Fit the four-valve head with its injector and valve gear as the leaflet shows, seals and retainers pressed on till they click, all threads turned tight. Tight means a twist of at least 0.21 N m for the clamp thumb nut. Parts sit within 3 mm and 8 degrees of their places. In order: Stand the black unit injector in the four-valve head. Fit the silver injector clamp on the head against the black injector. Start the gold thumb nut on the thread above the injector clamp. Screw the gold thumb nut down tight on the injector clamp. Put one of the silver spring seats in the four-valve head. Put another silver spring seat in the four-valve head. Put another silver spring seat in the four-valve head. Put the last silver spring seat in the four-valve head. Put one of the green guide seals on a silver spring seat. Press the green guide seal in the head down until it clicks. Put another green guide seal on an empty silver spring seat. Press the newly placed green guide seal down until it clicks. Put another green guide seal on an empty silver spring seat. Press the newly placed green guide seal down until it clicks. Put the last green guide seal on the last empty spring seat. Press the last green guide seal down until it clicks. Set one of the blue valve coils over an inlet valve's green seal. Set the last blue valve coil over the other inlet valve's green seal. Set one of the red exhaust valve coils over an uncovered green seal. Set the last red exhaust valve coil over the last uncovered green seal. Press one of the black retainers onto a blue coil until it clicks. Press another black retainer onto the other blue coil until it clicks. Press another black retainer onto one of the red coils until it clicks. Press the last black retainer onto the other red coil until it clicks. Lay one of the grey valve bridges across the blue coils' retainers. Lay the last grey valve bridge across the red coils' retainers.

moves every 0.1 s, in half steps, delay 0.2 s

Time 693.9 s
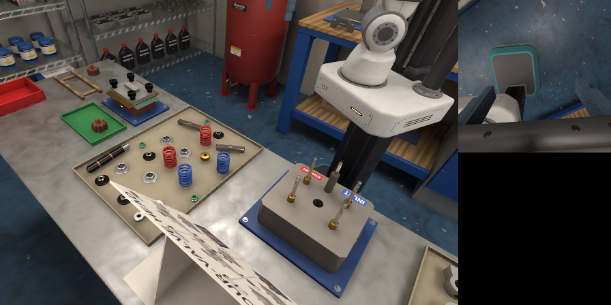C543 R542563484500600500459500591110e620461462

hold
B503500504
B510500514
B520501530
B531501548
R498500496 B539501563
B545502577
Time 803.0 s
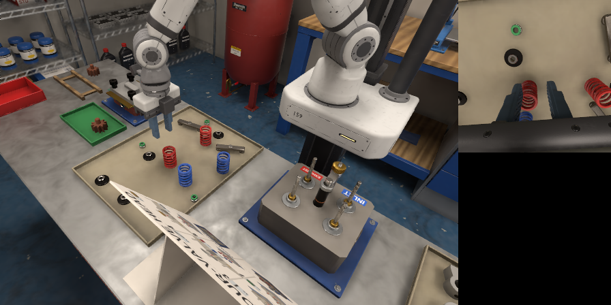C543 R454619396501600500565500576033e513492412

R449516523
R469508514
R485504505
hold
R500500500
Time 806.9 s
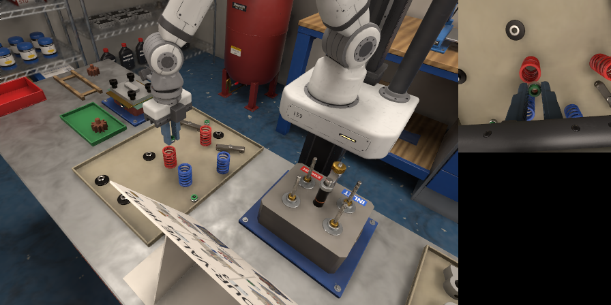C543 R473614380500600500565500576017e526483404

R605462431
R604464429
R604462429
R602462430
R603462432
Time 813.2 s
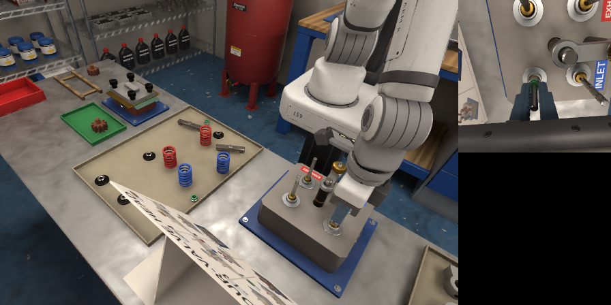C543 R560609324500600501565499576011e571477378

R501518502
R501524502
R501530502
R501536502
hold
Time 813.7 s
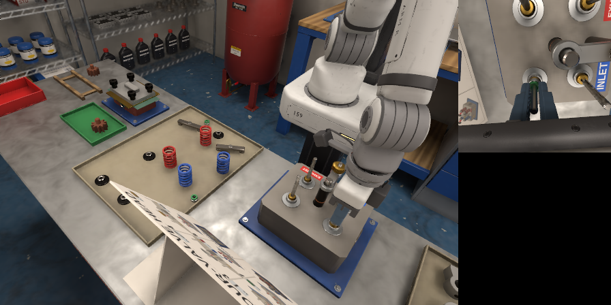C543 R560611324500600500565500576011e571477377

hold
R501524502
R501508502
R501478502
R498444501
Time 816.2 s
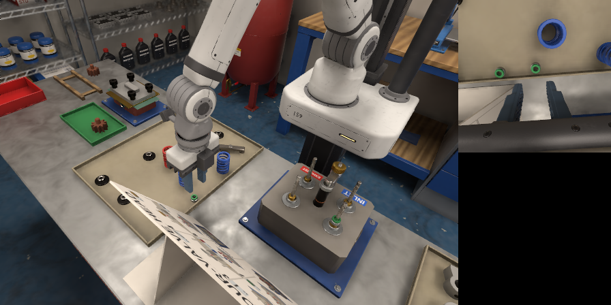C543 R485622352501600499565500576032e528489387

hold
hold
R501508502
R501520502
R503538501
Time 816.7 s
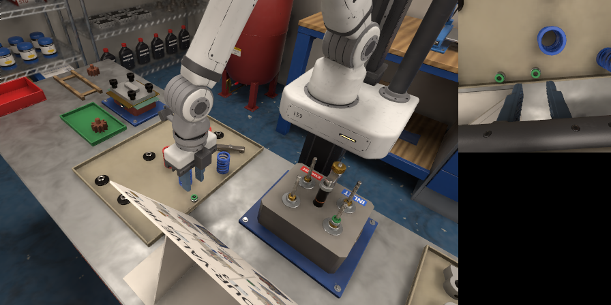C543 R485623353501600499565500576032e527490387

R503552501
R503554501
R501546502
R501534502
R500524500
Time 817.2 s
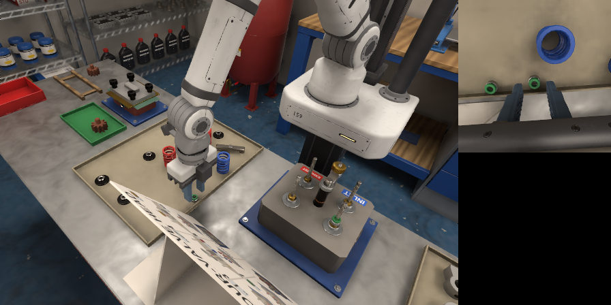C543 R485635353501600500565500576032e522497383

R500512500
hold
hold
hold
R500500500500500500468
hold
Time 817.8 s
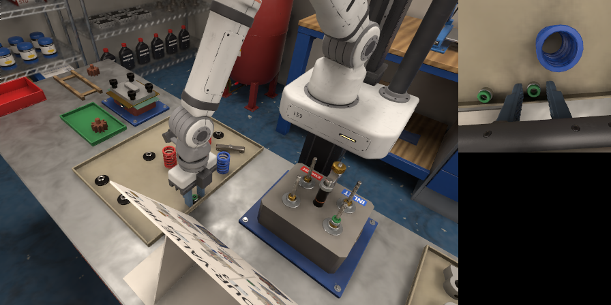C543 R485638353501600500565500576032e521499382

hold
hold
hold
hold
R500496500
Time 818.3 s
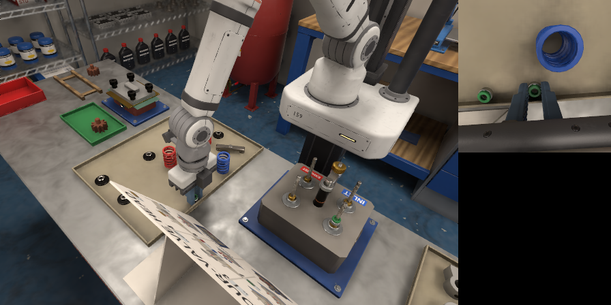C543 R485638353501600500565500576017e521499382

R500488500
R502476499
R504454500
R513434499
R534420493
R560414488
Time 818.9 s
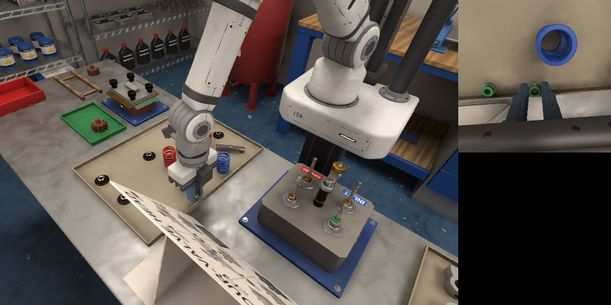C543 R486631353501600500565500576017e525493385

R583414485
R593416483
R595418482
R597420481
R603426480
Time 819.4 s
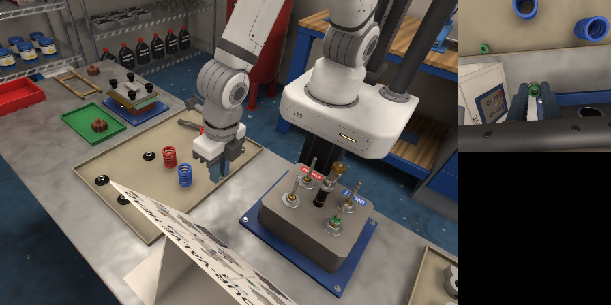C543 R504609350500600500565500576017e546476392

R607434481
R613448478
R619464477
R625482475
R625494475
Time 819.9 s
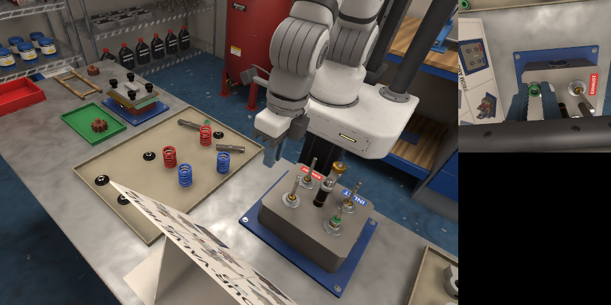C543 R532592345500600500565500576017e567467401

R623502476
R617508476
R597514481
R572518485
R542520490
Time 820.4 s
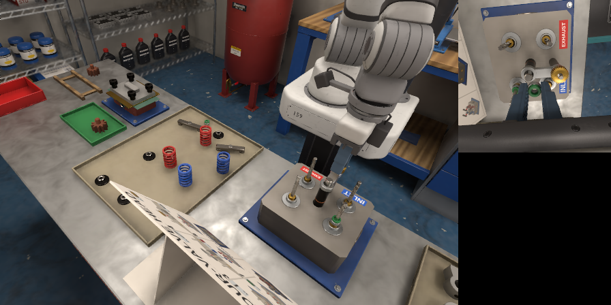C543 R564591339500600500565500576017e577466401

R518520496
R504512500
hold
hold
R499504498
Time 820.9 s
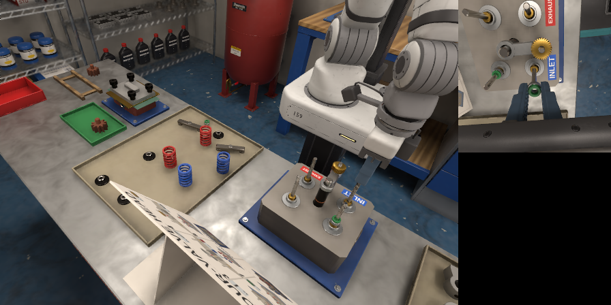C543 R571595338501600500565500576017e578467398

R499508498
R500512500
R500516500
R500520500
R500520500
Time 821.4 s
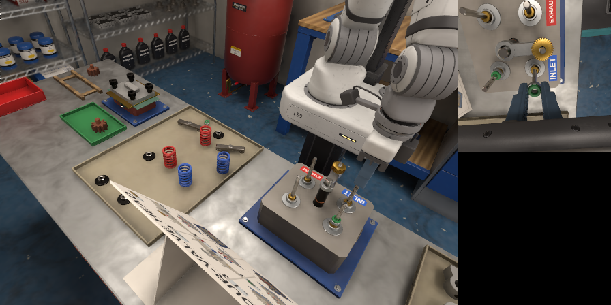C543 R571598338501600500565500576017e578467396

R500512500
hold
hold
R500512500
R501526502
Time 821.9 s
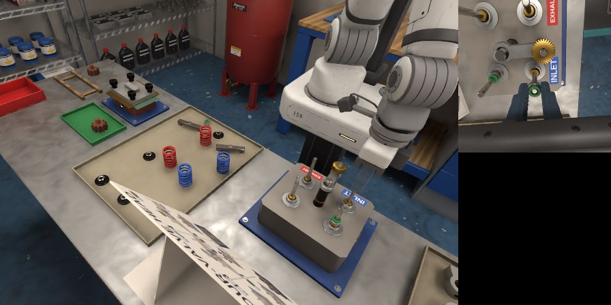C543 R571601338501600500565500576017e578468394

R500544500
R500554500
R500550500
R500534500499500498510
R501516502
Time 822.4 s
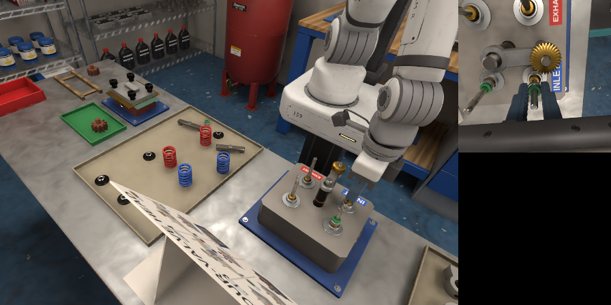C543 R571612338501600500565500576017e577473384

hold
hold
R500496500
R498490501
R498484501501500502500
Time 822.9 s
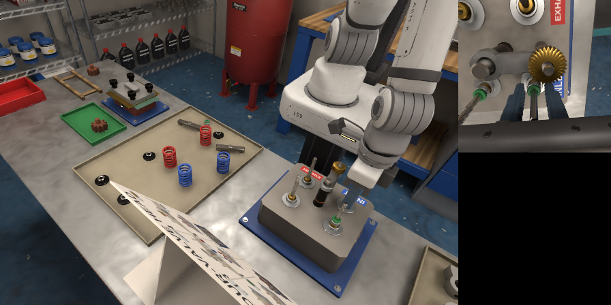C543 R571614338501600500565499576027e576474382

R499482503
R500482500
R500488500
hold
hold
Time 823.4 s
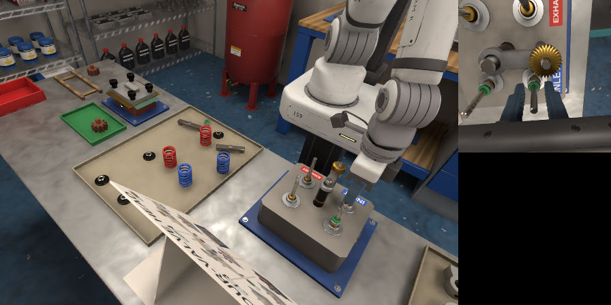C543 R571610338501600500565500576027e577472386

R500500500500500500484
hold
hold
hold
hold
hold
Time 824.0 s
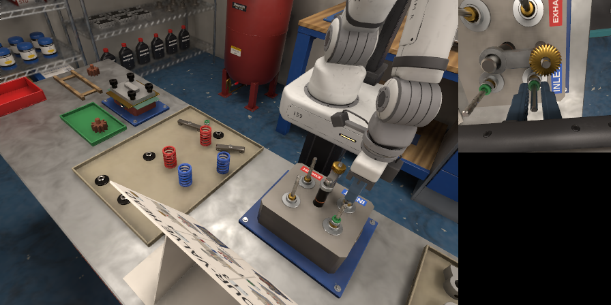C543 R571610338501600500565500576011e577472386

hold
R500506500
R500512500
R500518500
R500522500
R500528500
R500532500
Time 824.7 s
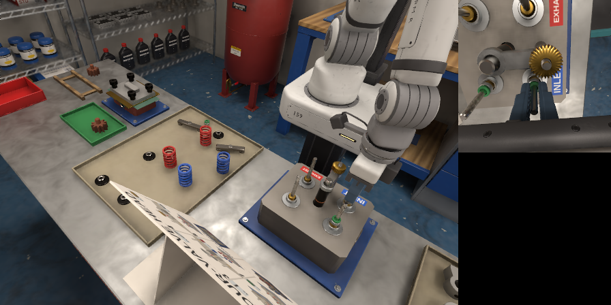C543 R571611338500600500565500576011e577472384

R500534500
hold
hold
R500522500
R500506500
R500476500
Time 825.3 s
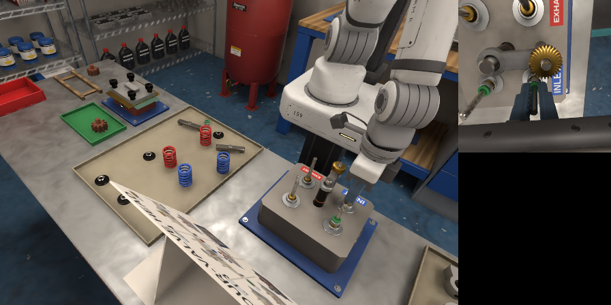C543 R571611338500600500565500576011e577472385

R500438500
R496406506
R490402513500498500521
R469428534500490500500
R447458559500478500500
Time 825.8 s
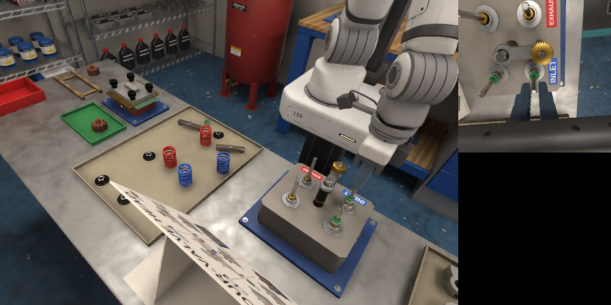C543 R570592340501600500564500577014e578466400

R429480582500470500500
R420488595501466502500
R414494602501464502500
R412496603503464501500
R412502603503464501500
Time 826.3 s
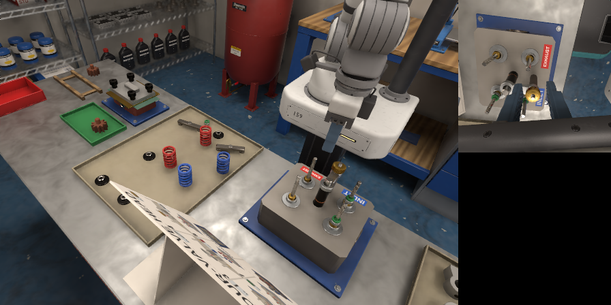C543 R552588360501600499542500591032e577462419

R412510603501464502500
R414518602501464502500
R413526600501464502500
R415538599503466503500
R416546597503466503500
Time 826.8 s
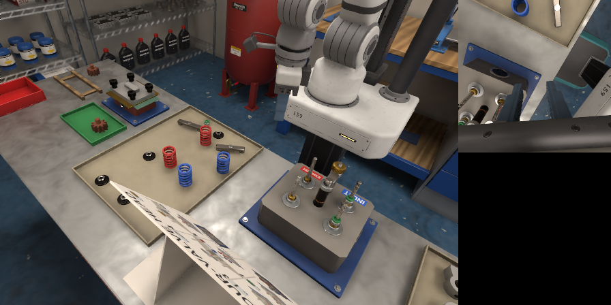C543 R530591386501600499511501599032e575461425

R420554595503468501500
R421560592501468502500
R422566590501468502500
R424568589503470501500
R424568589503470501500
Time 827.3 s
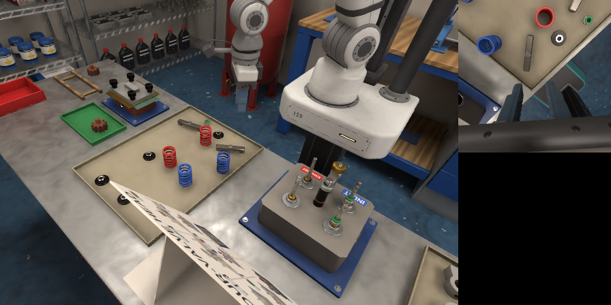C543 R509605410501600499481501598032e553466423

R427566587501470502500
R438558576501474502500
R448548560503478501500
R464534542503484501500
R476522526501490502500
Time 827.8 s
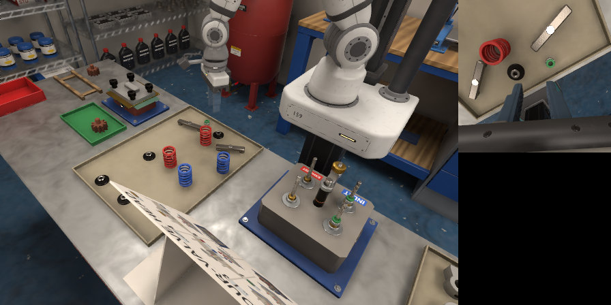C543 R491620430501600499458501591032e529477431

R490510513
hold
hold
hold
R499508498
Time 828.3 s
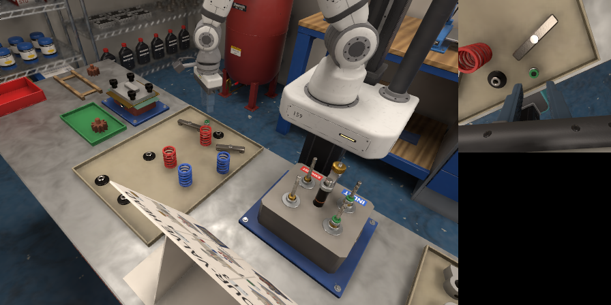C543 R488623434501600500454500589032e525479433

R499520498
R499538498
R497550499
R499552498
R500544500
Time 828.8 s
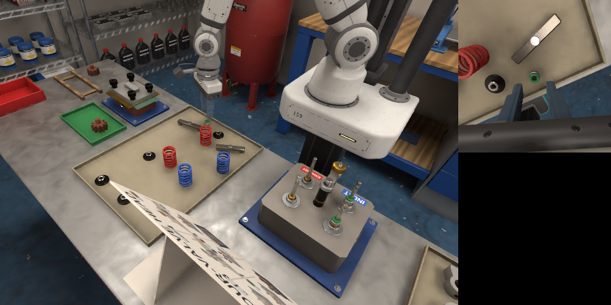C543 R488630433501600500454500589032e519484433

R502532499
R500522500
R500512500
hold
hold
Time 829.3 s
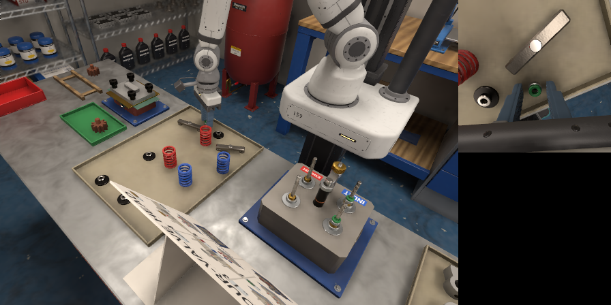C543 R488638433501600500454500589032e512490433

hold
R500500500498500501468
hold
R500500500500500500500
hold
hold
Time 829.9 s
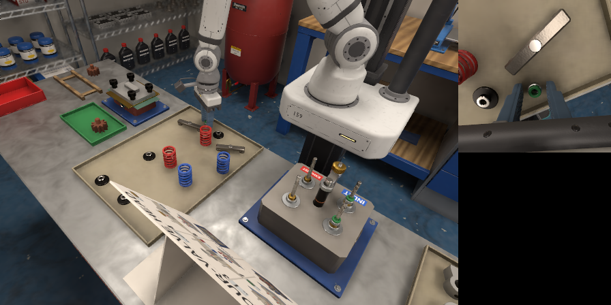C543 R488638433500600499455501589026e512490433

hold
hold
hold
R500494500
R500482500
R502464499
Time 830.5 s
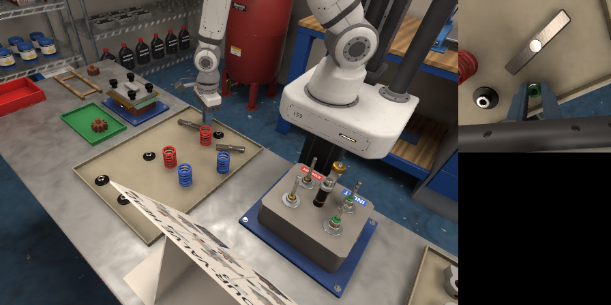C543 R488638433500600499454501589017e512490433

R504446494
R514438476500506500500
R529440448500520500500
R544448421500530500500
R553456402500536500500
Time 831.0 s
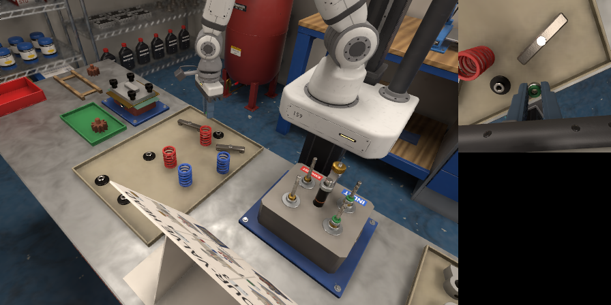C543 R491625428500600500460500592017e524480429

R558462395499538498500
R559462392499538498500
R559462392499540498500
R561462392497540499500
R561462392497540499500
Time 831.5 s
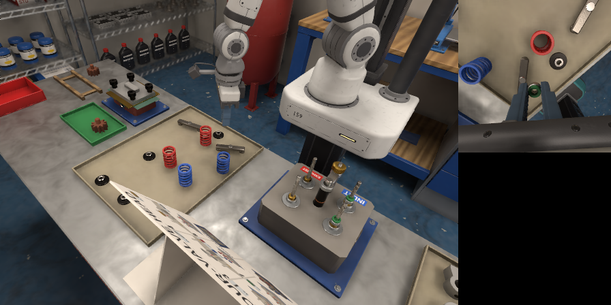C543 R506614401500600501493499600017e542471415

R559462391497538499500
R559462391499538498500
R559462391499540498500
R559462391497540499500
R560462390497538499500
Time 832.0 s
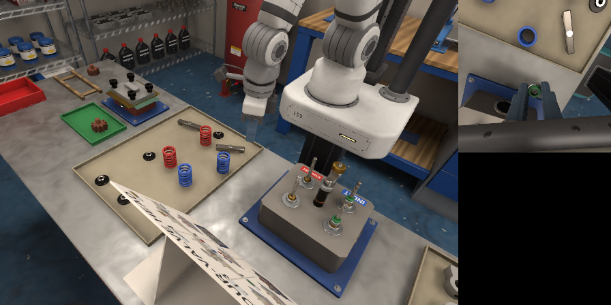C543 R522604373500600501529499596017e558467407

R559462392498538496500
R556464396498538496500
R548472411499532498500
R539484430497526499500
R525498454497518499500
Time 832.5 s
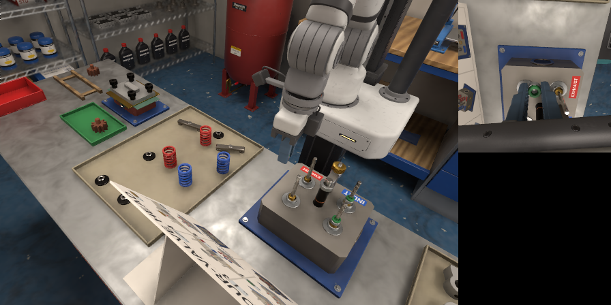C543 R537595347501600501559499581017e566467401

R512510477
R503514492
hold
hold
hold
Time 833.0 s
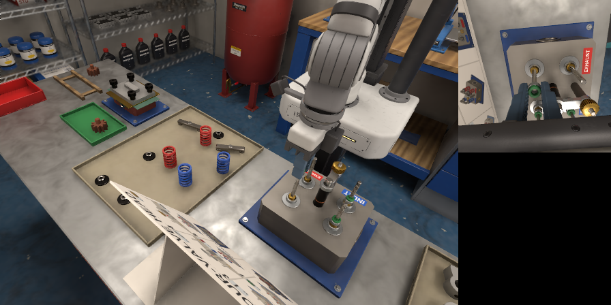C543 R540596341501600500565500576017e566468397

R499502498
R501504497
R501510497
R500516500
R500520500
